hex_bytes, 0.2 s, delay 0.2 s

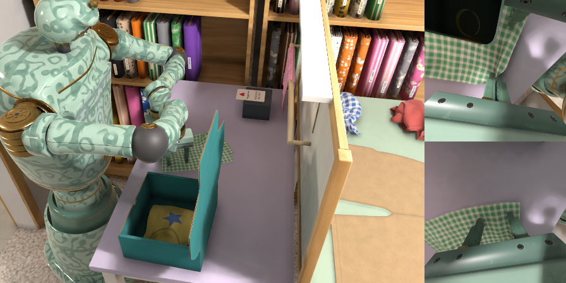R -120 917 936, 0 100 0, -98 0 -22, 52. L -172 922 1034, 5 100 -6, -97 3 -22, 4. Base. Camera 944, 0 66 75, 100 0 0

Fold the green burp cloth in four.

85C77F7FA800800800873800800800800800800FD5800800800
